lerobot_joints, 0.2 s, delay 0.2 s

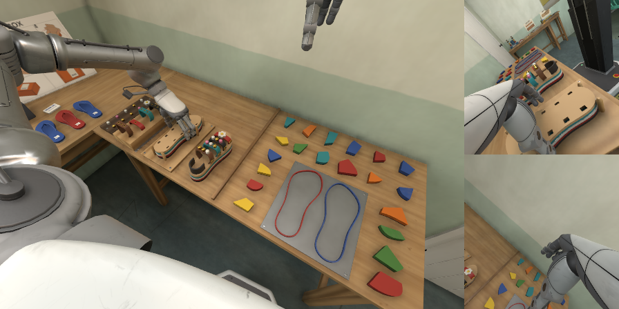R joints 111 35 -60 90 -102 101 -104, 546 69 437, 0 0 -100, 100 0 0, 104, tips 9 -10 133, 25 112 135, 7 113 135, -11 113 131. L joints 65 84 -83 94 137 -63 -93, 526 433 46, -1 -2 -100, 14 99 -2, 88, tips 10 2 134, 26 -102 136, 7 -102 136, -11 -44 71. Torso joints 697. Base. Head 24 52. Camera 124 34 577, 56 25 -79, 41 -91 0
{"right_j1.pos": 111.0, "right_j2.pos": 34.9, "right_j3.pos": -59.7, "right_j4.pos": 90.0, "right_j5.pos": -102.0, "right_j6.pos": 101.4, "right_j7.pos": -103.7, "right_grip.pos": 100, "right_thumb_x.pos": 8.8, "right_thumb_y.pos": -10.0, "right_thumb_z.pos": 133.1, "right_index_x.pos": 24.9, "right_index_y.pos": 112.2, "right_index_z.pos": 134.9, "right_middle_x.pos": 6.5, "right_middle_y.pos": 112.7, "right_middle_z.pos": 135.3, "right_ring_x.pos": -11.4, "right_ring_y.pos": 113.1, "right_ring_z.pos": 131.3, "left_j1.pos": 65.2, "left_j2.pos": 83.5, "left_j3.pos": -83.0, "left_j4.pos": 93.8, "left_j5.pos": 137.1, "left_j6.pos": -63.2, "left_j7.pos": -93.2, "left_grip.pos": 85, "left_thumb_x.pos": 10.0, "left_thumb_y.pos": 1.9, "left_thumb_z.pos": 134.1, "left_index_x.pos": 25.9, "left_index_y.pos": -102.3, "left_index_z.pos": 135.5, "left_middle_x.pos": 7.0, "left_middle_y.pos": -102.5, "left_middle_z.pos": 135.5, "left_ring_x.pos": -10.9, "left_ring_y.pos": -43.6, "left_ring_z.pos": 71.2, "t1.pos": 697.5, "forward.pos": 0.0, "left.pos": 0.0, "turn_left.pos": 0.0, "pan.pos": 24.2, "tilt.pos": 51.7}

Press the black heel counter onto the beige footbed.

{"right_j1.pos": 111.0, "right_j2.pos": 34.9, "right_j3.pos": -59.7, "right_j4.pos": 90.0, "right_j5.pos": -102.0, "right_j6.pos": 101.4, "right_j7.pos": -103.7, "right_grip.pos": 100, "right_thumb_x.pos": 8.8, "right_thumb_y.pos": -9.9, "right_thumb_z.pos": 133.1, "right_index_x.pos": 24.9, "right_index_y.pos": 112.2, "right_index_z.pos": 134.9, "right_middle_x.pos": 6.5, "right_middle_y.pos": 112.7, "right_middle_z.pos": 135.4, "right_ring_x.pos": -11.4, "right_ring_y.pos": 113.0, "right_ring_z.pos": 131.4, "left_j1.pos": 65.3, "left_j2.pos": 83.8, "left_j3.pos": -82.9, "left_j4.pos": 94.1, "left_j5.pos": 137.1, "left_j6.pos": -63.4, "left_j7.pos": -92.9, "left_grip.pos": 84, "left_thumb_x.pos": 10.1, "left_thumb_y.pos": 1.4, "left_thumb_z.pos": 134.1, "left_index_x.pos": 25.9, "left_index_y.pos": -102.5, "left_index_z.pos": 135.5, "left_middle_x.pos": 7.0, "left_middle_y.pos": -102.7, "left_middle_z.pos": 135.5, "left_ring_x.pos": -10.9, "left_ring_y.pos": -43.5, "left_ring_z.pos": 71.1, "t1.pos": 697.5, "forward.pos": 0.0, "left.pos": 0.1, "turn_left.pos": 0.0, "pan.pos": 24.2, "tilt.pos": 51.7}
